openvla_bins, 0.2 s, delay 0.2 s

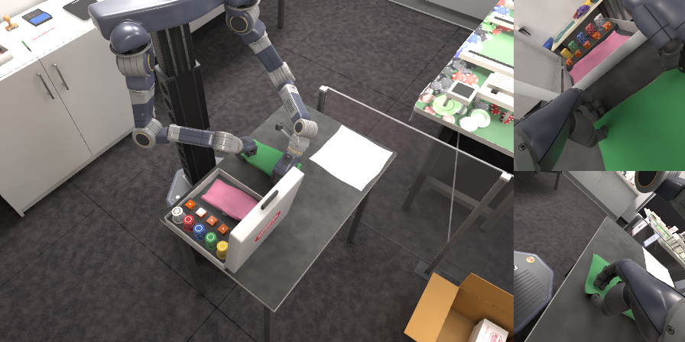R -51 -62 1637, 3 59 81, 65 -63 43, 14, tips 16 35 123, 23 65 125, 6 64 124, -10 40 63, -21 39 57. L 96 32 1563, 1 60 80, 65 -61 45, 23, tips 15 -30 123, 23 -68 125, 6 -68 125, -10 -40 66, -21 -39 59. Base. Camera 1284, -2 -60 -80

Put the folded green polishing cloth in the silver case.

129 128 128 128 128 128 3 128 130 128 128 126 128 128 126 128 128 128 127 128 128 127 130 126 130 128 128 128 48 127 128 129 128 128 128 128 130 128 128 128 128 127 128 128 128 128 128
